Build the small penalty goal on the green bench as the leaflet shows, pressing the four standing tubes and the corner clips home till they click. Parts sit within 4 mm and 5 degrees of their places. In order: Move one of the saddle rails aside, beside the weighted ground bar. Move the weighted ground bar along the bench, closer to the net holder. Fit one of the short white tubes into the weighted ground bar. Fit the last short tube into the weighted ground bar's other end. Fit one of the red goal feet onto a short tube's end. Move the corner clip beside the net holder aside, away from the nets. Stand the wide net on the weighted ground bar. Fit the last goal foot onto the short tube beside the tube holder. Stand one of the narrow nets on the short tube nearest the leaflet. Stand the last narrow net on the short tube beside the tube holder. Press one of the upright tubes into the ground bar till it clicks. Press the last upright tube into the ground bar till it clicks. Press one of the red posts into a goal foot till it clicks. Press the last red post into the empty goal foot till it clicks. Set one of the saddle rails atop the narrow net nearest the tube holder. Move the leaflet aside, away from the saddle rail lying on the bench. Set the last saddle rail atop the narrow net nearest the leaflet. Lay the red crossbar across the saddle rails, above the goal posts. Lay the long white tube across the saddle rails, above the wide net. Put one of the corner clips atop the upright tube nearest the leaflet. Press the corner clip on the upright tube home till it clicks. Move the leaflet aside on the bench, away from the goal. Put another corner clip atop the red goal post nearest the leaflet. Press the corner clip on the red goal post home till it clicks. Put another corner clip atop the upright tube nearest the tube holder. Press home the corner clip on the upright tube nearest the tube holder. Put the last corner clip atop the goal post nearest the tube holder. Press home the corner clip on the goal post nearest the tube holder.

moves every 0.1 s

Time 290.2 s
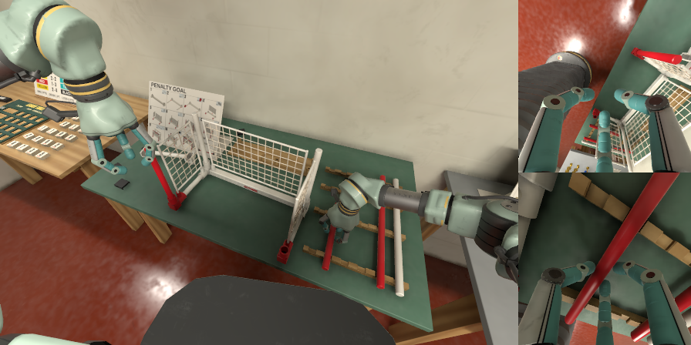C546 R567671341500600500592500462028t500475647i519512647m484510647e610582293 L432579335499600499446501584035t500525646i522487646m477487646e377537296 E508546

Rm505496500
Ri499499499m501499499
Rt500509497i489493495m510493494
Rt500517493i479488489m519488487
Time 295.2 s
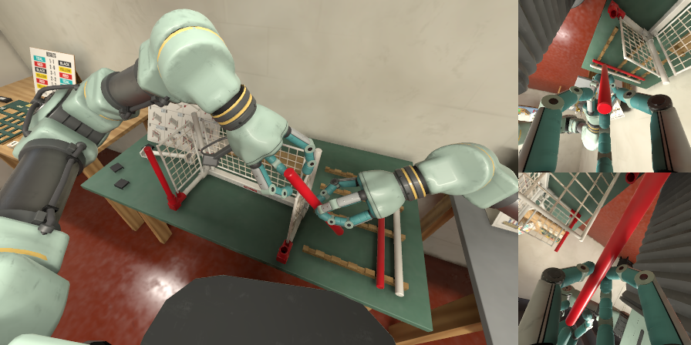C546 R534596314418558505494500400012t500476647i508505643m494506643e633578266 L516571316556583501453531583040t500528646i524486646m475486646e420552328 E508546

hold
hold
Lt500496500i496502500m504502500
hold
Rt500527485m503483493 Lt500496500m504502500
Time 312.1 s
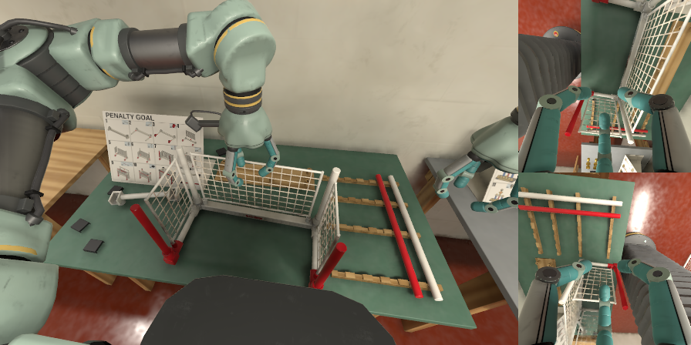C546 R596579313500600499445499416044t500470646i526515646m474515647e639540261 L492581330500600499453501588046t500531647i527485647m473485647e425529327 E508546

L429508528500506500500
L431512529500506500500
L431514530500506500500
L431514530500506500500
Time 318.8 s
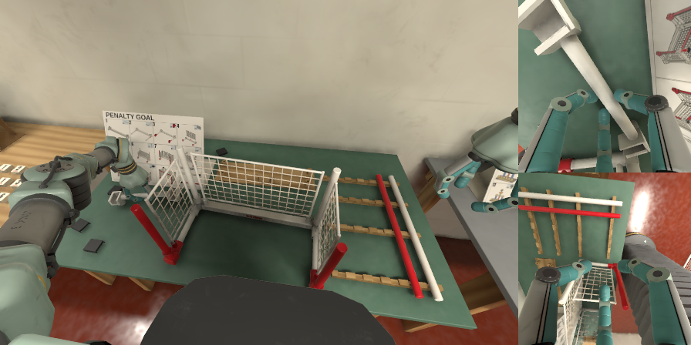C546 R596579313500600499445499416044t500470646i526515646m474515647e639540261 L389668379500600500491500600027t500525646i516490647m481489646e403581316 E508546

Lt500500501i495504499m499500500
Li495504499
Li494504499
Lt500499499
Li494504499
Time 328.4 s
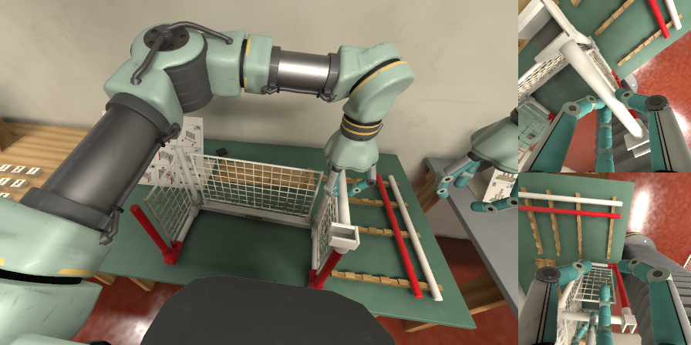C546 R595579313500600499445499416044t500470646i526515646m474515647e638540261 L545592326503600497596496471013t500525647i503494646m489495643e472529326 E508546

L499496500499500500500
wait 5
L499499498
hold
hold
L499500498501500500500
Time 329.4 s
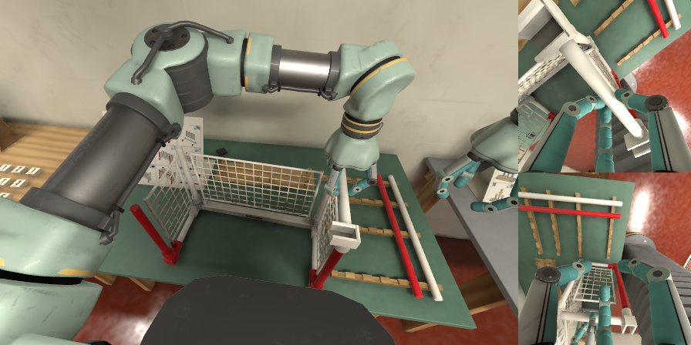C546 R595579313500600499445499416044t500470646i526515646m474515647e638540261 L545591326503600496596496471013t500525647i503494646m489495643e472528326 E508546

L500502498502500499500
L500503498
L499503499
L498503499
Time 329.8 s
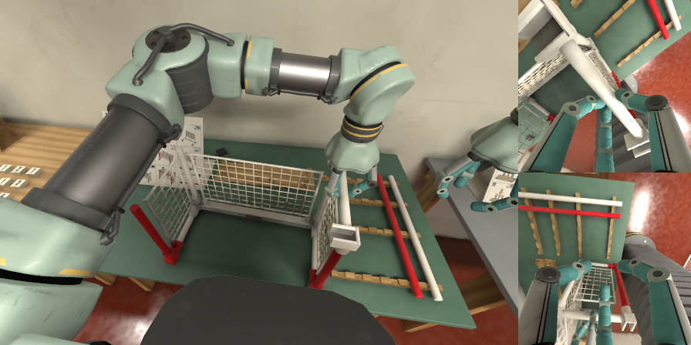C546 R595579313500600499445499416044t500470646i526515646m474515647e638540261 L545593326504600498596496471013t500525647i503494646m489495643e472529326 E508546

L498503499
hold
hold
hold
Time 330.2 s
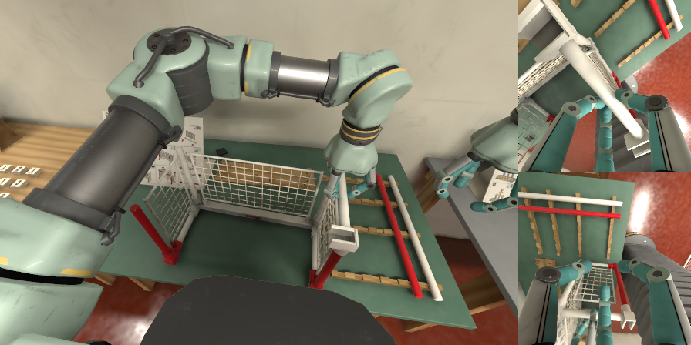C546 R595579313500600499445499416044t500470646i526515646m474515647e638540261 L545594326504600498596496471013t500525647i503494646m489495643e472530326 E508546

L499502498
L499506498
L498509499
L498509499
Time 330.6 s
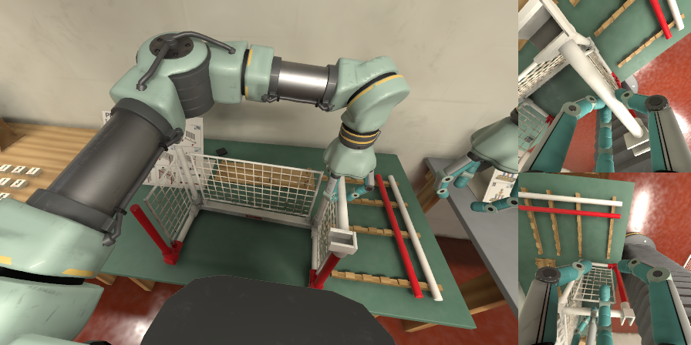C546 R595579313500600499445499416044t500470646i526515646m474515647e638540261 L545596325504600498596496471013t500525647i503494646m489495643e472531326 E508546

L498508499
L499508499
hold
hold
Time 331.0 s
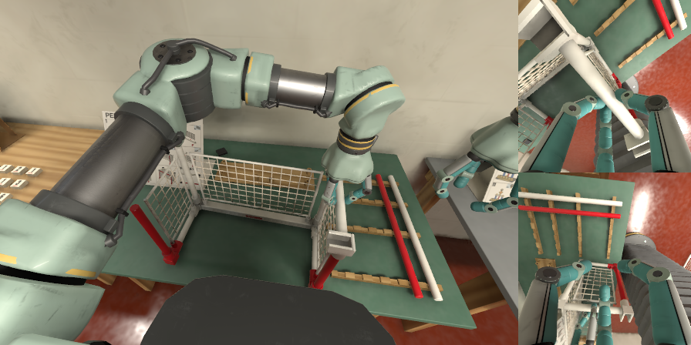C546 R595579313500600499445499416044t500470646i526515646m474515647e638540261 L545599326504600498596495471013t500525647i502494646m489495643e472533327 E508546

hold
Lt500486494i494508495m501504499
L499500499t500495499i499504499m500502500
Lt500501500i501500500m499500500
Lt500502500i502500500m498499500
Lt500503500i504499500m497499500
Lt500504499i505498500m496498500
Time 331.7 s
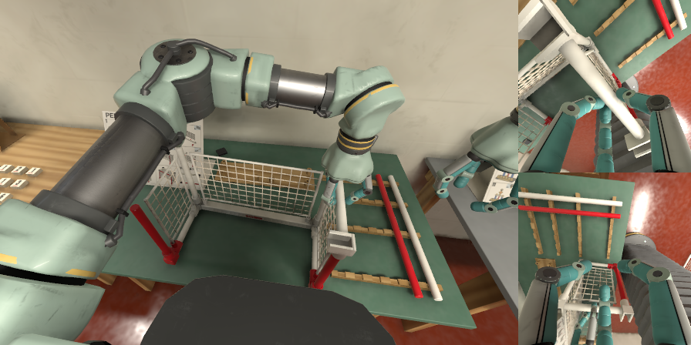C546 R596579313500600499445499416044t500470646i526515646m474515647e638540261 L545599326504600498596495471018t500528647i503493646m487494643e472533327 E508546

Lt500509499i520492500m488493502
Lt500507499i523491500m489492502
Lt500502500i517494500m491493502
Lt500496501i508497501
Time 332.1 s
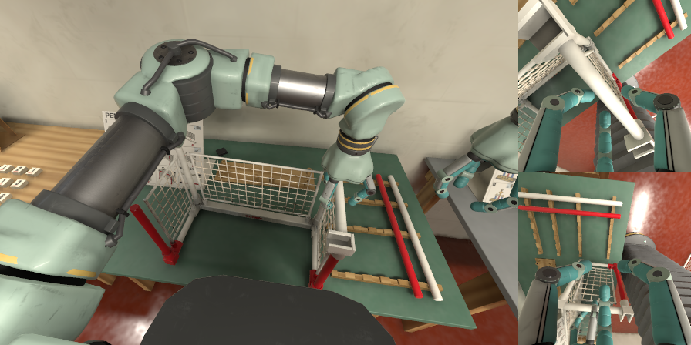C546 R595579313500600499445499416044t500470646i526515646m474515647e638540261 L545599326504600498596496471044t500536646i524485646m477487645e472533327 E508546

Lt500494500m498498501
Lt500496500i501500501
Lm499499501
hold
L498497499
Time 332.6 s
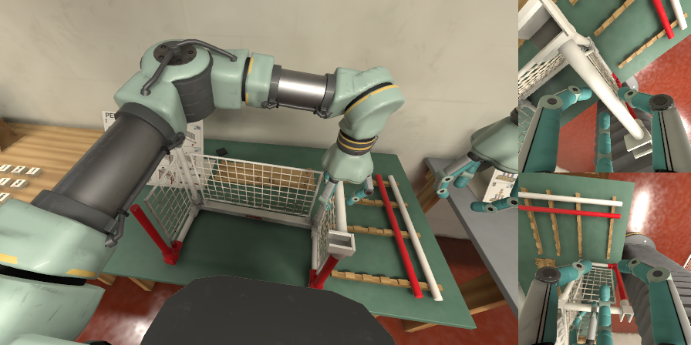C546 R595579313500600499445499416044t500470646i526515646m474515647e638540261 L545599326504600498596496471044t500530647i526484647m474485647e472533327 E508546

L498486499
L495474499500499500500
L480467500500493500500
L460470502500485501500e464485504
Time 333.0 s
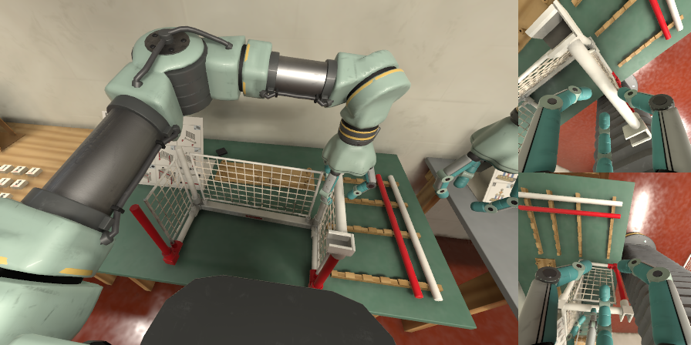C546 R595579313499600499445499416044t500470646i526515646m474515647e638540261 L543593326504600498596496473044t500530647i526485647m474485647e470529326 E508546

L439478504500476501500
L427486505499472501500
L421491506499469501500
L421492506499469502500
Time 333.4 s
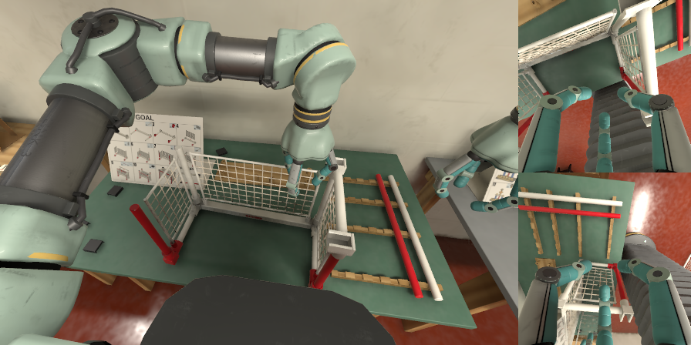C546 R595579313500600499445499416044t500470646i526515646m474515647e638540261 L521587328504600499600496504044t500530647i526485647m474485647e448526329 E508546

L422492505499469502500
L423492505499469502500
L422492505499469502500
L421492505500469502500
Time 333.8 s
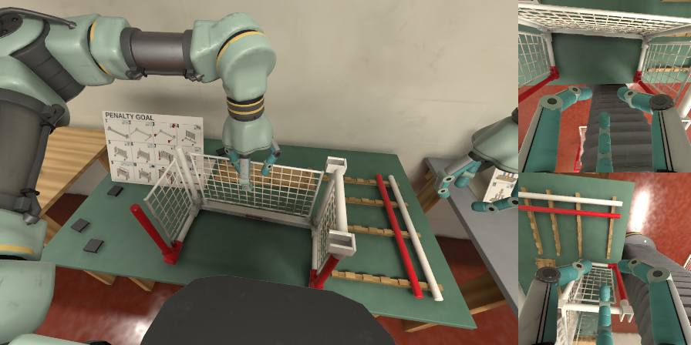C546 R596579313499600499445499416044t500470646i526515646m474515647e639540261 L497584330503600499593498537044t500530647i526485647m474485647e421526325 E508546

L421492505500469502500
L421493505500469501500
L421493505499469501500
L422493506500469501500
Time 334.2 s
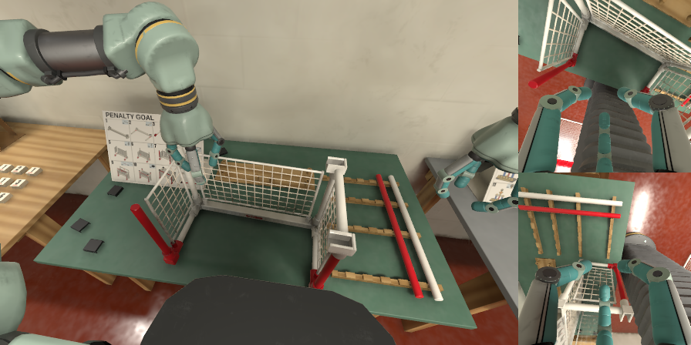C546 R596579313500600499445499416044t500470646i526515646m474515647e639540261 L466582332502600500569499573044t500530647i526485647m474485647e397527313 E508546

L423493506500470502500
L427493505500471502500
L438493504500475502500
L452494503500480501500
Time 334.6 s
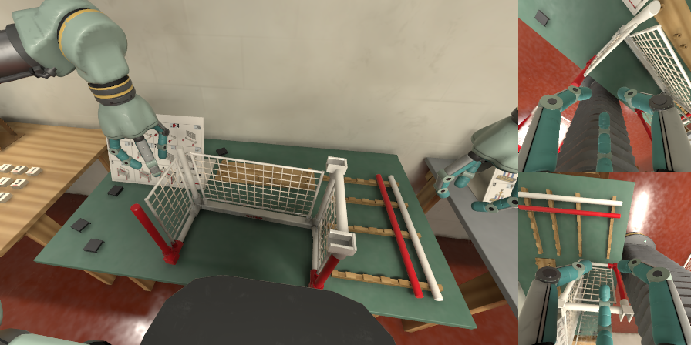C546 R596579313500600499445499416044t500470646i526515646m474515647e639540261 L440580335501600500539500592044t500530647i526485647m474485647e380530298 E508546

L472496502500488501500
L487498500
hold
hold
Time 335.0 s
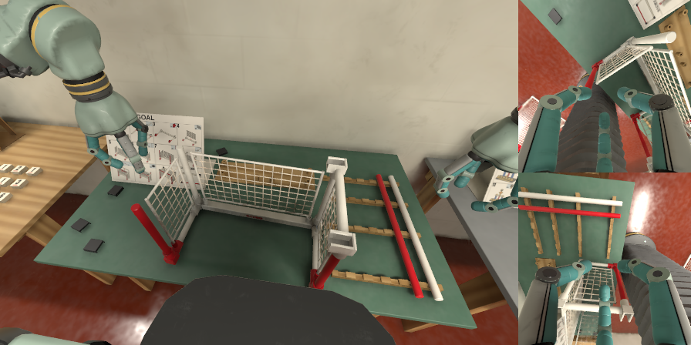C546 R596579313500600499445499416044t500470646i526515646m474515647e639540261 L433579335501600500529500596044t500530647i526485647m474485647e377531294 E508546

hold
hold
hold
L501499499
hold
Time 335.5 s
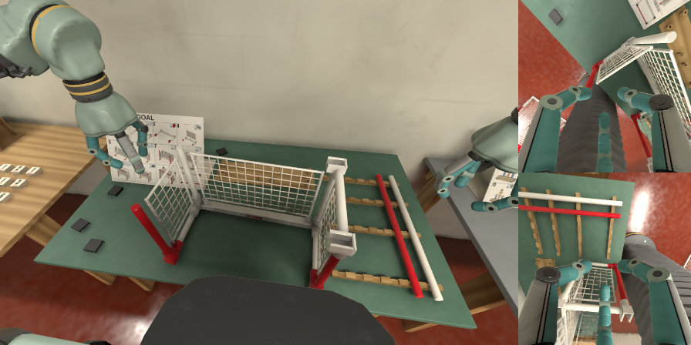C546 R596579313500600499445499416044t500470646i526515646m474515647e639540261 L433579335500600500529500596044t500530647i526485647m474485647e376531294 E508546

hold
L501498499
hold
hold
hold
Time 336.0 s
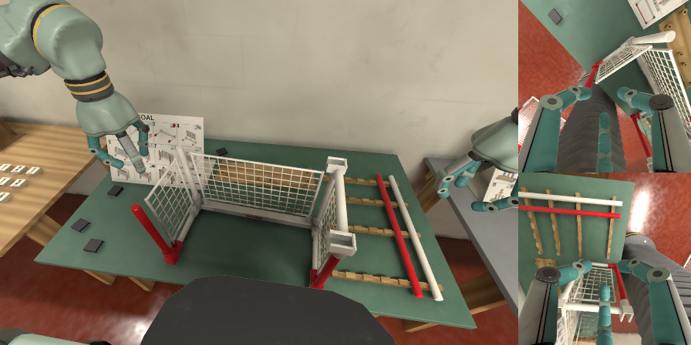C546 R596579313500600499445499416044t500470646i526515646m474515647e639540261 L433579335500600500529500596044t500530647i526485647m474485647e377531294 E508546

B501504503
B502514514
B503529528
B504542541
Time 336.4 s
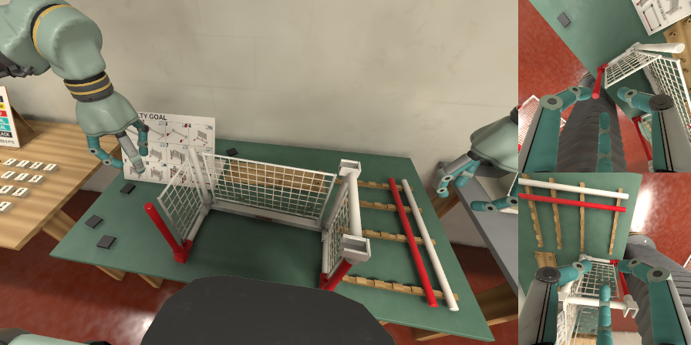C546 R595579313499600500445499416044t500470646i526515646m474515647e638540260 L432578336499600500529500596044t500530647i526485647m474485647e376531296 E508546

B505551550
B505556554
B505554552
L504497496 B504547545
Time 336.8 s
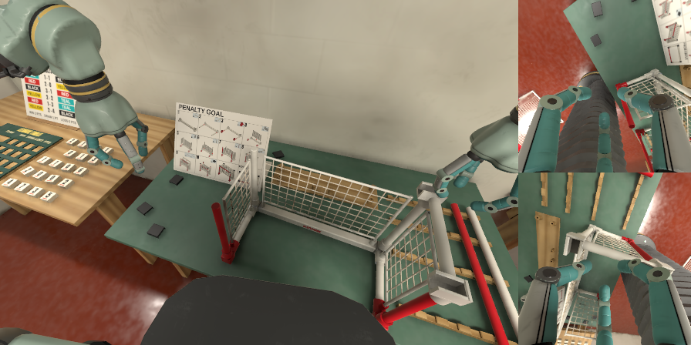C546 R596578312500600499445499416044t500470646i526515646m474515647e641540260 L433580335501600500529500596044t500530647i526485647m474485647e378531293 E508546

B503535535
B502521521
B502510511
B505513514
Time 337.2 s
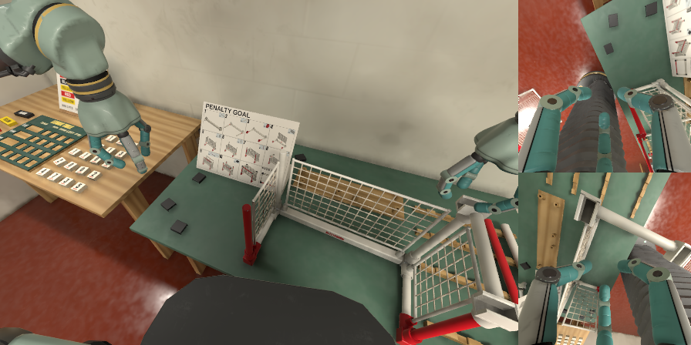C546 R597579312500600500445499416044t500470646i526515646m474515647e641541260 L435579335500600500529500596044t500530647i526485647m474485647e379530295 E508546

B511525528
B516540543
B519550554
B520554558
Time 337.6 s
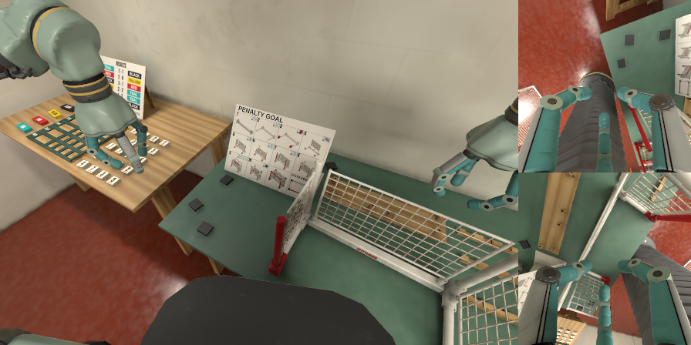C546 R594579314499600499445499416044t500470646i526515646m474515647e640540258 L431579336500600499529501596044t500530647i526485647m474485647e378531295 E508546

B519552556
B517545548
B512532535
B506517520
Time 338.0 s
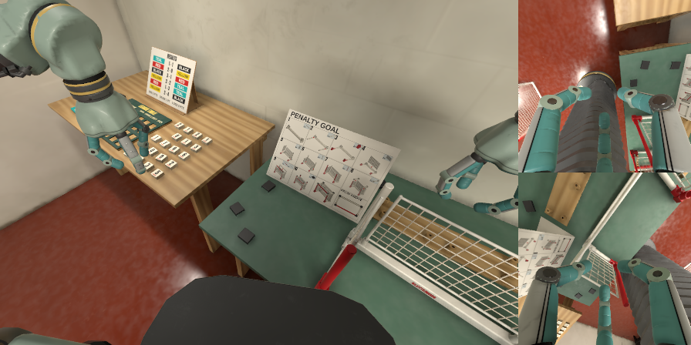C546 R597578311500600499445500416044t500470646i526515646m474515647e644540257 L435579334501600500529500596044t500530647i526485647m474485647e381530293 E508546

B504509511
B510513517
B519525533
B527537548
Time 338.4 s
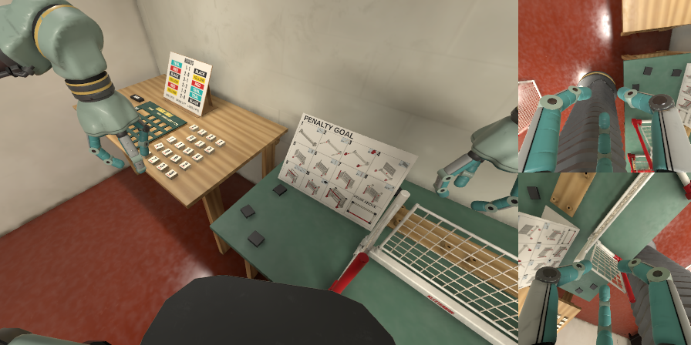C545 R595579314498600500445499416044t500470646i526515646m474515647e637541260 L432578337499600501529500596044t500530647i526485647m474485647e375531298 E508546

B532545557
B533548559
B530545555
B525536545
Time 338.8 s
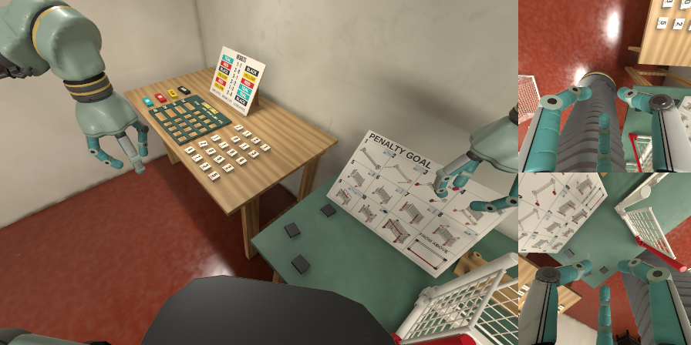C546 R596579312500600498445499416044t500470646i526515646m474515647e641540259 L433580335501600499529501596044t500530647i526485647m474485647e378531291 E508546

B517524531
B507510515
hold
hold
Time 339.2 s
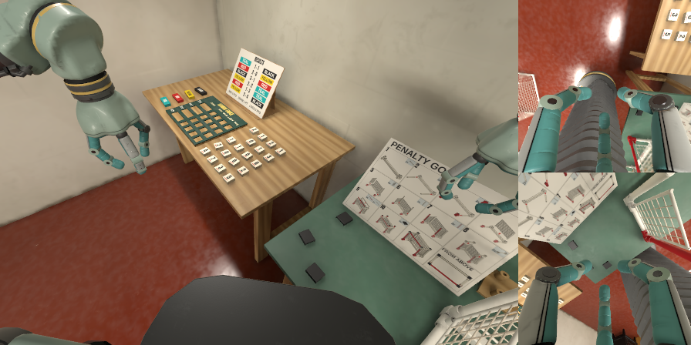C546 R597578311500600499445499416044t500470646i526515646m474515647e641540259 L435579334500600500529500596044t500530647i526485647m474485647e378530294 E508546

hold
hold
hold
hold
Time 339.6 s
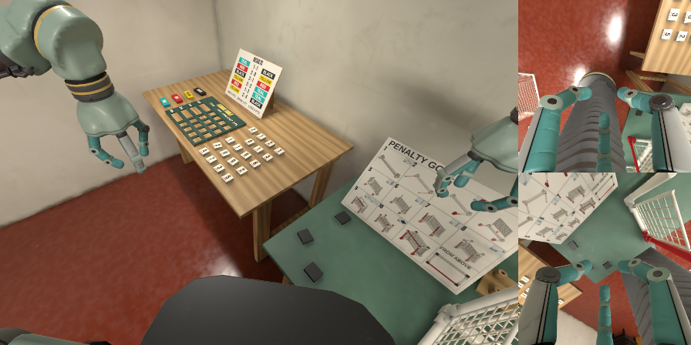C546 R596579313500600499445499416044t500470646i526515646m474515647e639540261 L433579335500600500529500596044t500530647i526485647m474485647e377531294 E508546

hold
hold
hold
hold
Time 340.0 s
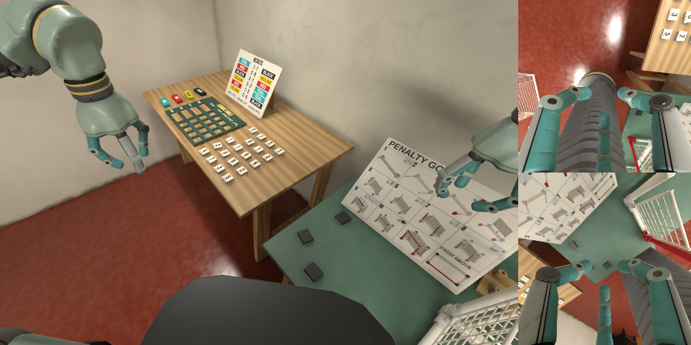C546 R596579313500600499445499416044t500470646i526515646m474515647e639540261 L433579335500600500529500596044t500530647i526485647m474485647e376531294 E508546

hold
R507503507500502500500t500495500i504502500m496502500
R516507515500503500500t500492500i507504500m493504500
R529512525500506500500
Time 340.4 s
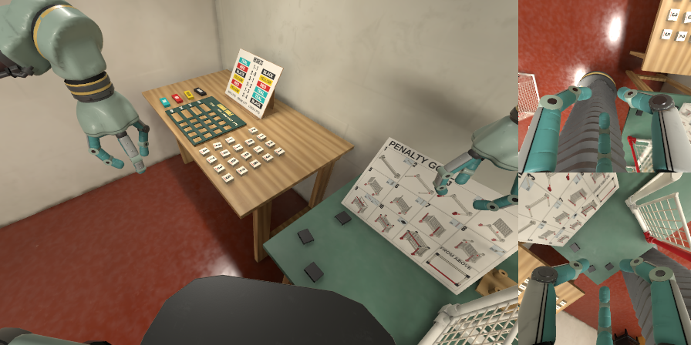C546 R600580316500600499443499418054t500464647i530518646m470517647e639541261 L433579335500600500529500596044t500530647i526485647m474485647e377531294 E508546

R537516533500507500500
R544520539501509500500
R546521542501509499500
R547521543501510499500
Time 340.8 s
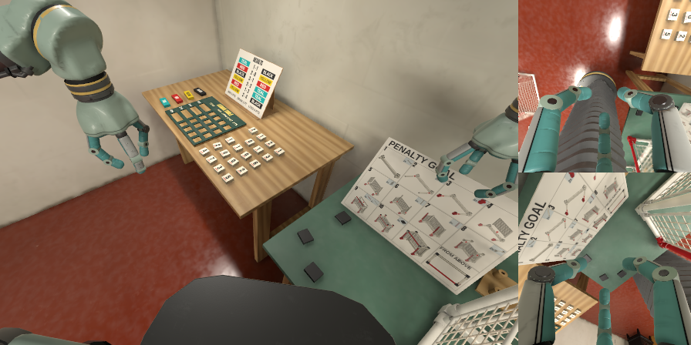C546 R614587330499600499435499424059t500462646i533519646m467519647e638543264 L433579335500600500529500596044t500530647i526485647m474485647e377531294 E508546

R547521543501509499500
R546520542501509499500
R545520541501509499500
R542519539501509499500
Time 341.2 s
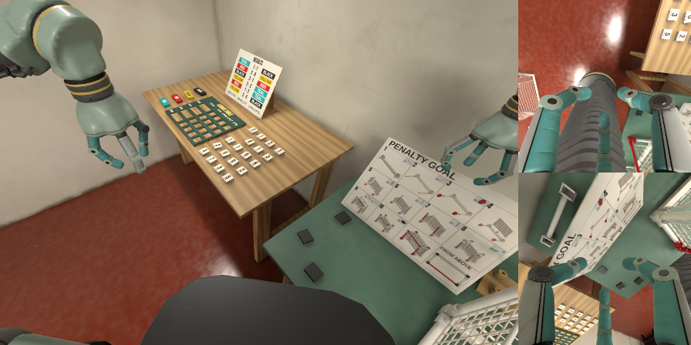C546 R629594343499600499428499431060t500462646i533519646m467519647e633545274 L433579335500600500529500596044t500530647i526485647m474485647e377531294 E508546

R540518537501508499500
R534515532501507499500
R527512525501506499500
R516506515
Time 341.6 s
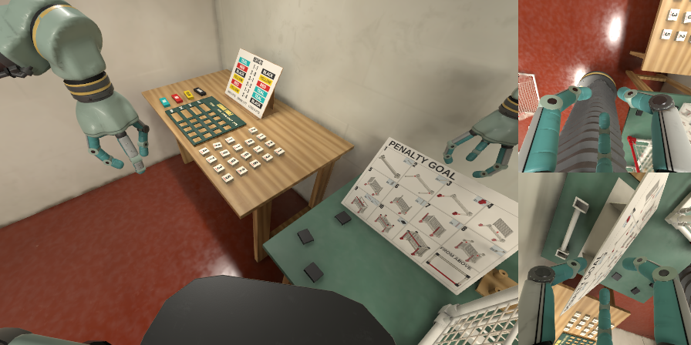C546 R643601356499600499421499438060t500462646i533519646m467519647e623547287 L433579335500600500529500596044t500530647i526485647m474485647e376531294 E508546

hold
hold
hold
R499499498
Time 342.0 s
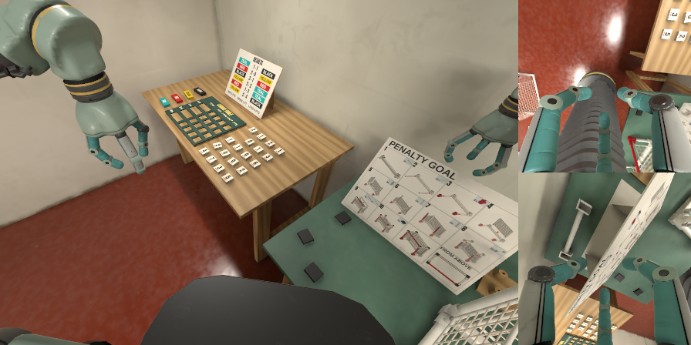C546 R644601357500600500421500439060t500462646i533519646m467519647e620547291 L433579335500600500529500596044t500530647i526485647m474485647e377531294 E508546

R499500498
R498507498
R497516497501501500500
R498524496
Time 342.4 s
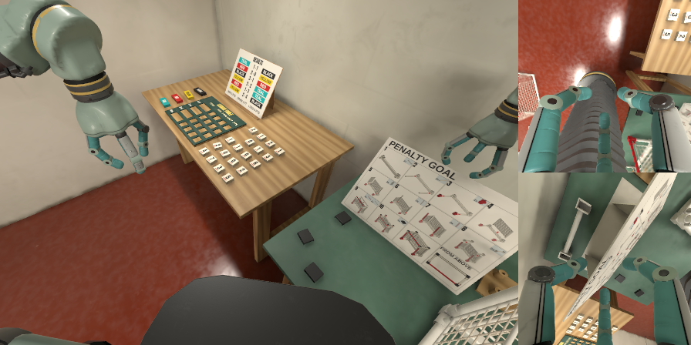C546 R643605357500600500421500439060t500462646i533519646m467519647e621548290 L433579335500600500529500596044t500530647i526485647m474485647e377531294 E508546

R499527495
R499525497
R499522498500500499500
R498515498
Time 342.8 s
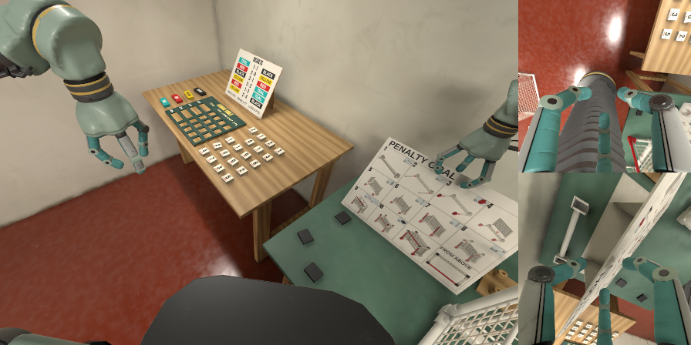C546 R643614357500600500420500440060t500462646i533519646m467519647e622554289 L433579335500600500529500596044t500530647i526485647m474485647e376531294 E508546

hold
hold
hold
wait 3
R499498498
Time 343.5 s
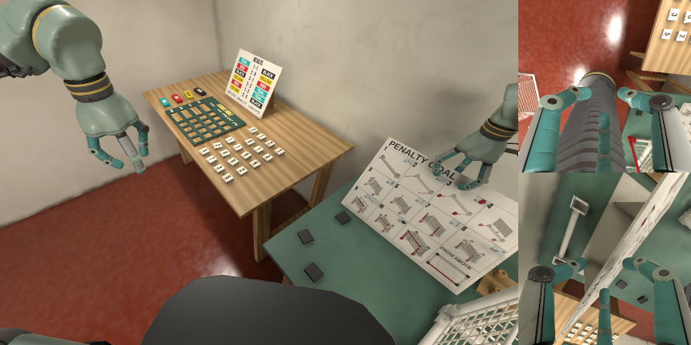C546 R643615357501600500420501439060t500462646i533519646m467519647e622555288 L433579335500600500529500596044t500530647i526485647m474485647e377531294 E508546

hold
hold
R500498497
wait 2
Rt500505500i496498500m505498500
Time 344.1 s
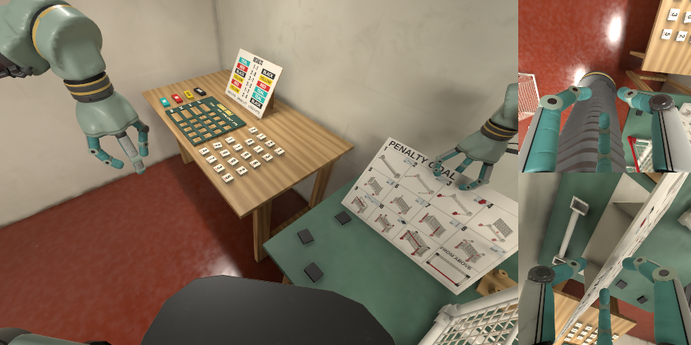C546 R643615356501600500420501440060t500462646i533519646m467519647e623555288 L433579335500600500529500596044t500530647i526485647m474485647e377531294 E508546

hold
Rt500505500i496498500m504497500
Rt500505500i497498500m504497500
Rt500505500i497497500m504497500
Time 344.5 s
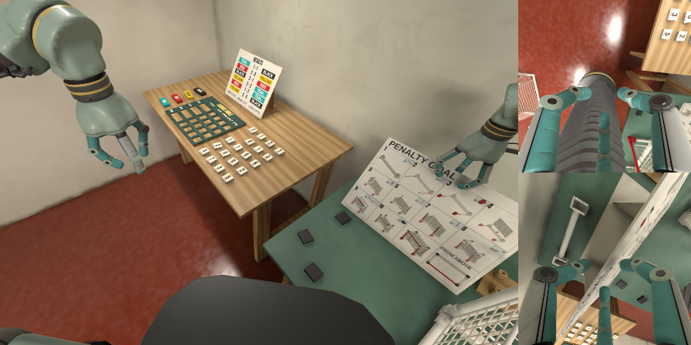C546 R643615356501600500420501440050t500468646i529517646m472516647e623555288 L433579335500600500529500596044t500530647i526485647m474485647e377531294 E508546

Rt500505500i497498500m504498500
Rt500505500i497498500m505498500
Rt500505500i496498500m504498500
Rt500505500m504497500
